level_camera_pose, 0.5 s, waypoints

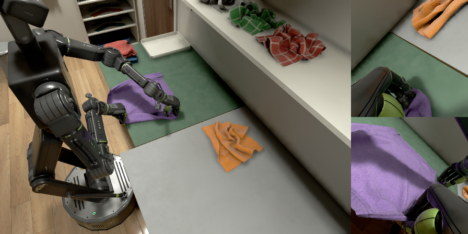R -299 975 834, 8 99 7, 80 -10 60, 0, tips 14 38 125, 19 50 125, 4 48 125, -12 47 122, -28 49 109. L -9 987 869, 2 100 0, -98 2 -19, 28, tips 15 -12 124, 21 -60 125, 4 -49 125, -13 -47 122, -28 -49 109. Base. Camera 1803, 0 76 65, 100 0 0
R425744459508599507580490560000t500500500i500500500m500500500r500500500l500500500 L498747467502600500402502481028t500500500i500500500m500500500r500500500l500500500 B500500500

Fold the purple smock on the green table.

Rt504529487i501483493m501493496r500501500 L497748467501600500402501481000t503462493i499519495m501509497r500501500
